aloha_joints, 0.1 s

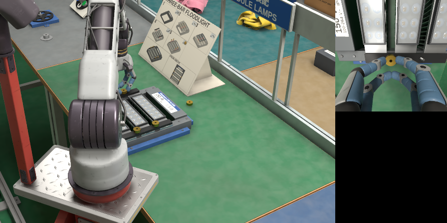R joints -23 55 82 0 43 -123, 841 259 75, -1 0 -100, -83 56 1, 17, tips 18 -17 146, 18 16 146, -18 7 142, -18 -4 142. Torso joints 488. Base. Camera -666 -590 1128, 76 33 -56, 40 -92 0
[-0.406, 0.967, 1.433, 0.005, 0.748, -2.143, 0.14, 0.018, -0.017, 0.146, 0.018, 0.016, 0.146, -0.018, 0.007, 0.142, -0.018, -0.004, 0.142, 0.488, 0.000, 0.000, 0.000]

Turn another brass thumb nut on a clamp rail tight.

[-0.394, 0.973, 1.419, -0.004, 0.757, -1.590, 0.02, 0.018, -0.001, 0.139, 0.018, -0.008, 0.135, -0.018, -0.006, 0.136, -0.018, 0.007, 0.135, 0.488, 0.000, 0.000, 0.000]
